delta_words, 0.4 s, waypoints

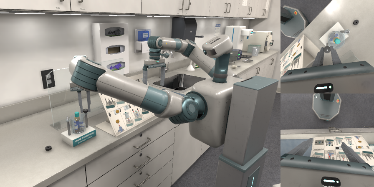R 86 380 1208, 0 100 0, -78 0 -62, 128. L -298 461 1028, 0 100 0, -96 0 -28, 28. Base. Camera 615, 0 34 94, 100 0 0

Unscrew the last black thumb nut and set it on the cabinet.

R right 0 tipaway 0 L left 1 up 1 ccw 62 close 10
